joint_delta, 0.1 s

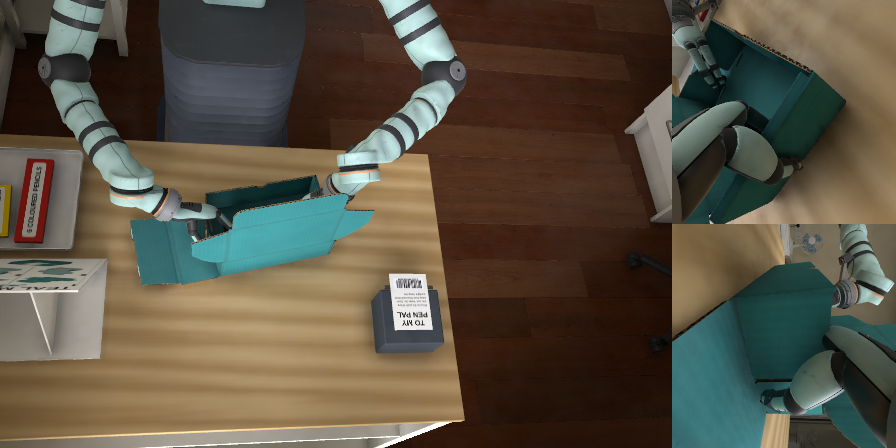R joints 40 25 -28 80 99 -56 -84, 570 -35 25, 56 36 -74, -24 93 28, 28, tips 12 19 105, 18 60 106, 4 60 105. L joints 54 49 -49 94 95 -83 -16, 512 177 24, 9 29 -95, -11 95 28, 4, tips 13 -29 104, 16 -46 105, 4 -46 103. Torso joints 208. Base. Camera 1066 -64 1221, -40 21 -89, 7 98 19

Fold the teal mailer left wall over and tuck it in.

R499494502490502503484489t501506500i500494500m500495500 L502496495494494497503496t500479491i500513494m500506498 B500500500
